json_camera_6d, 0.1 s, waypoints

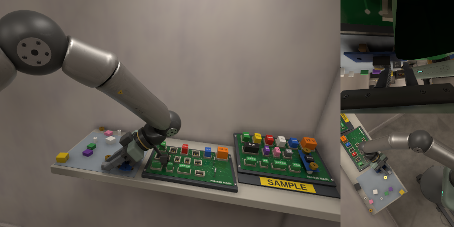R -187 154 613, -81 56 17, 7 37 -93, 27. Base. Camera 401, 6 -93 -37
{"arm": {"position": [-0.187, 0.154, 0.613], "rotation": [0.582, 0.740, 0.338, 0.066, 0.371, -0.926], "gripper": 0.027}, "base": [0.000, 0.000, 0.000]}

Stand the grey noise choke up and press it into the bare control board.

{"arm": {"position": [-0.187, 0.154, 0.613], "rotation": [0.584, 0.739, 0.337, 0.066, 0.371, -0.926], "gripper": 0.027}, "base": [0.000, 0.000, 0.000]}
